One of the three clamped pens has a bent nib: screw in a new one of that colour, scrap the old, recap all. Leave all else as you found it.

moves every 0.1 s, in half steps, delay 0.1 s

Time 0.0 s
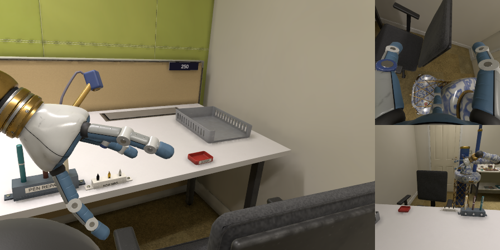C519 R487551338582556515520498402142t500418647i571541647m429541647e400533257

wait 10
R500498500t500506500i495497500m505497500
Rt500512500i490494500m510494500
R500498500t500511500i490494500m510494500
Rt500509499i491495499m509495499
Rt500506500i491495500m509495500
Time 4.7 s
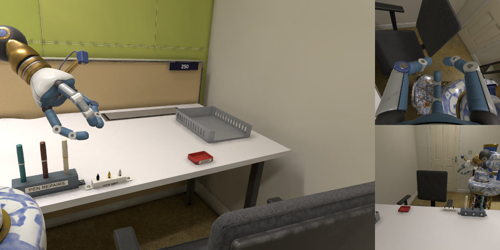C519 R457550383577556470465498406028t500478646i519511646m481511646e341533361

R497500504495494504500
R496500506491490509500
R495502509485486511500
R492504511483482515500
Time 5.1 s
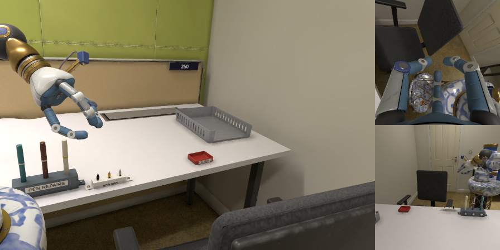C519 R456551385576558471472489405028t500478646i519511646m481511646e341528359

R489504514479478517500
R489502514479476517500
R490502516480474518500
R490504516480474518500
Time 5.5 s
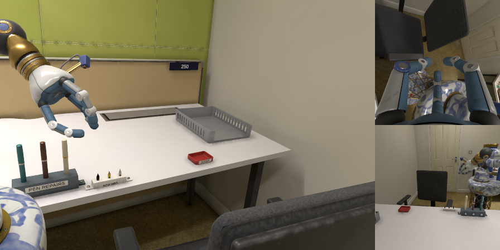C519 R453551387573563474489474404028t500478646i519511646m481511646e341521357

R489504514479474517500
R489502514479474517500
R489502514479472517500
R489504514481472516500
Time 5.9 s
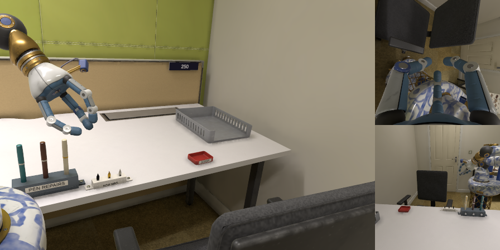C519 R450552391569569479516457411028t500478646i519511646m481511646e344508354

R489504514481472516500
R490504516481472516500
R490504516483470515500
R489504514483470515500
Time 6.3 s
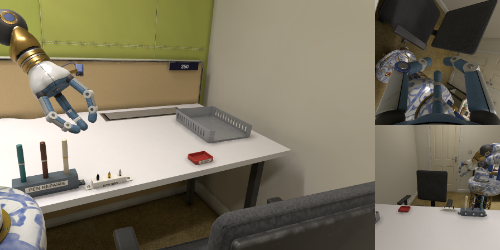C519 R448553394565574482537449422028t500478646i519511646m481511646e346500352

R489502514483470515500
R490502516483470515500
R489504514485470514500
R489504514484468512500
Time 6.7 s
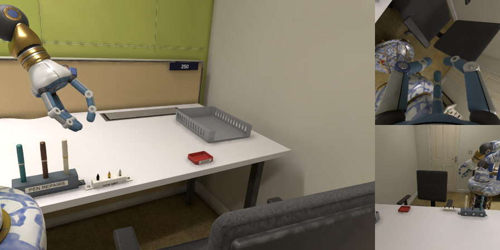C519 R445554398560579487559445441028t500478646i519511646m481511646e351490349

R491504513484468512500
R491504513486468513500
R489504514486468513500
R489502514485468511500
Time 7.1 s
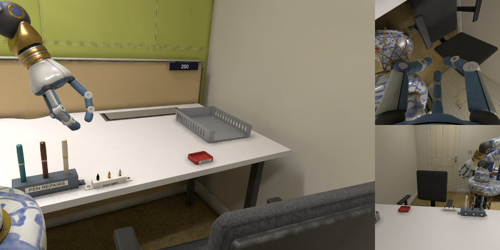C519 R443556401554584492578446468028t500478646i519511646m481511646e359479346

R490502516487466510500
R490504516487466510500
R489504514487466510500
R489504514487466510500
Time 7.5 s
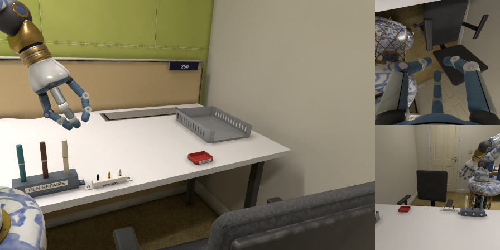C519 R440556404550587495586450491028t500478646i519511646m481511646e365474345

R489504514489466510500
R489504514489466510500
R489504514490466507500
R490504516490464507500
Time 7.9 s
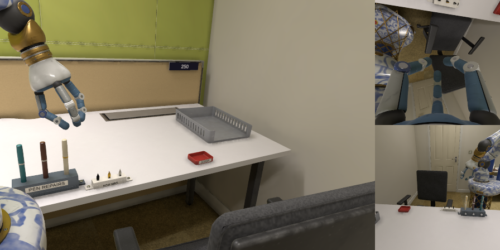C519 R437558408543590500588458522028t500478646i519511646m481511646e375466343

R489504514491464509500
R489504514491466509500e551472496
R489504514492464506500
R490504516492464506500
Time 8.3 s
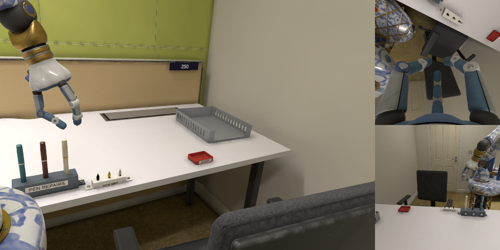C519 R435558411538592504582464545028t500478646i519511646m481511646e382461343

R490502516493464508500
R492502515494464507500
R491504513494464505500
R489504514495462504500
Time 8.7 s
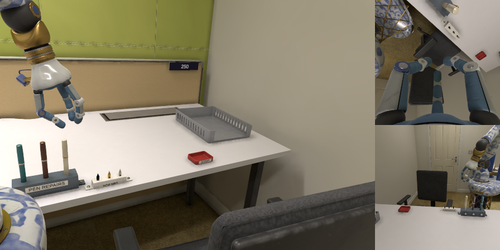C519 R433559414531595509567471568028t500478646i519511646m481511646e392457343

R488504517495462504500
R489504514495464504500
R489504514495464504500
R489504514497462504500
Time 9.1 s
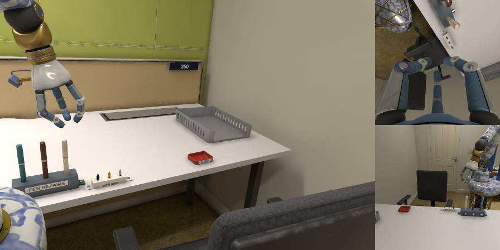C519 R430560418525596513546477586028t500478646i519511646m481511646e401455343

R490502516499462503500
R489502514499464503500
R489504514499464503500
R489504514499462503500
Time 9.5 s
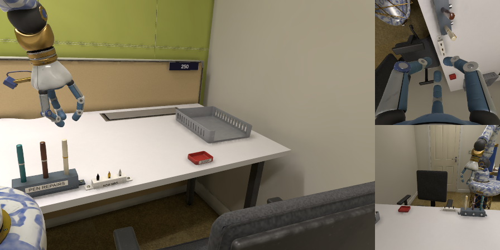C519 R427562421518597518517479596028t500478646i519511646m481511646e410453344

R490502516501462502500
R490502516501462502500
R491504513500462500500
R489504514502462499500
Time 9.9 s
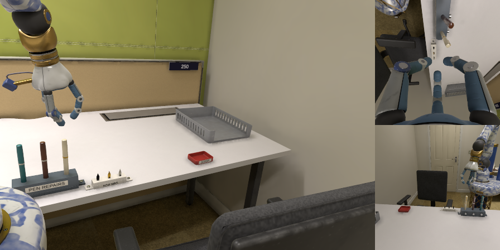C519 R425562424511597521492480598028t500478646i519511646m481511646e411453345

R489504514504462500500
R489502514504464500500
R491502513504464498500
R493504512504468498500
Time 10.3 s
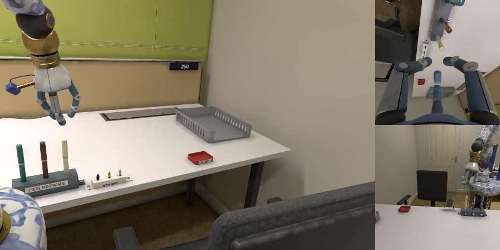C519 R422563428505597526465478591028t500478646i519511646m481511646e412453346

R494502510502474499500
R494500507502482499500
R495500504502490499500
R498500501500496500500
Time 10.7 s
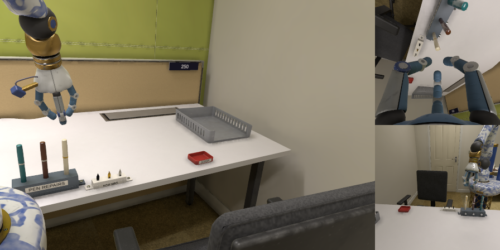C519 R420564430501596528449477583028t500478646i519511646m481511646e412454348

hold
hold
R501504502498500501500
R500508504494500501500t500503499i495497498m505497498
